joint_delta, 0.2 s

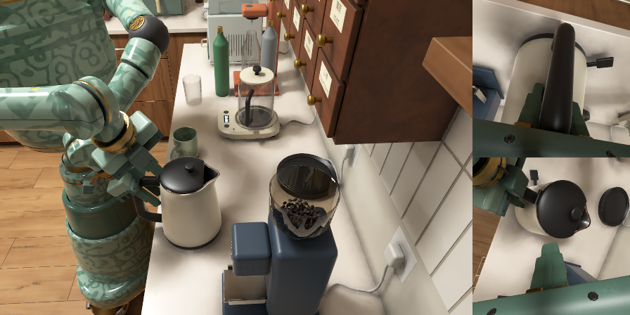R joints 98 18 -95 63 -90 86 -157, 562 -39 293, -2 42 -91, 12 90 42, 0. L joints 91 -13 -122 71 103 -101 167, 484 -11 125, 41 41 -82, -71 71 0, 24. Torso joints 459. Camera 1005 -283 759, -50 54 -68, 74 67 -1

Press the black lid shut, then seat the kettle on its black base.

R528576498556506533470539 L523507507522518484510476
